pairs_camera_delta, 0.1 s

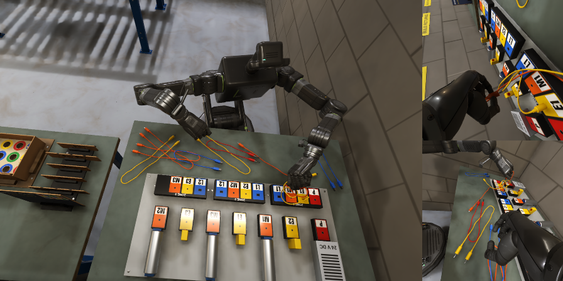R -47 -43 880, 7 27 96, 83 52 -21, 12, tips 17 28 107, 18 66 108, 6 43 74, -10 41 66, -21 39 59. L 359 200 804, 19 98 7, 97 -20 14, 0, tips 19 -36 106, 19 -57 107, 7 -45 63, -10 -43 56, -22 -42 51. Base. Camera 1742, 8 -47 -88

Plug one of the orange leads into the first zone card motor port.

R: position x=+0 y=+0 z=+0 grip=+1 thumb thumb_x=+0 thumb_y=+0 thumb_z=+0 middle middle_x=+0 middle_y=+0 middle_z=+0 ring ring_x=+0 ring_y=+0 ring_z=+0 little little_x=-1 little_y=+0 little_z=+0 | L: position x=+7 y=+27 z=+15 rotation rx=-6.6 ry=+0.4 rz=-2.5 grip=-1 thumb thumb_x=+2 thumb_y=-21 thumb_z=-15 index index_x=+5 index_y=+21 index_z=-15 middle middle_x=+0 middle_y=+0 middle_z=+0 ring ring_x=+0 ring_y=+0 ring_z=+0 little little_x=+1 little_y=+1 little_z=+1
